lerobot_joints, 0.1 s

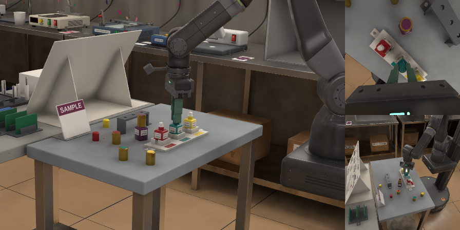R joints -29 36 95 0 49 161, 487 163 869, 0 0 -100, 74 -67 0, 20. Torso joints 408. Base. Camera -338 1556 1330, 50 -82 -27, -85 -52 4
{"j1.pos": -29.0, "j2.pos": 35.9, "j3.pos": 95.0, "j4.pos": 0.1, "j5.pos": 49.0, "j6.pos": 161.3, "grip.pos": 18, "t1.pos": 408.0, "forward.pos": 0.0, "left.pos": 0.0, "turn_left.pos": 0.0}

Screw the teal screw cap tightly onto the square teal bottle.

{"j1.pos": -29.1, "j2.pos": 35.8, "j3.pos": 94.9, "j4.pos": 0.1, "j5.pos": 49.1, "j6.pos": 167.9, "grip.pos": 28, "t1.pos": 407.9, "forward.pos": 0.0, "left.pos": 0.0, "turn_left.pos": 0.0}
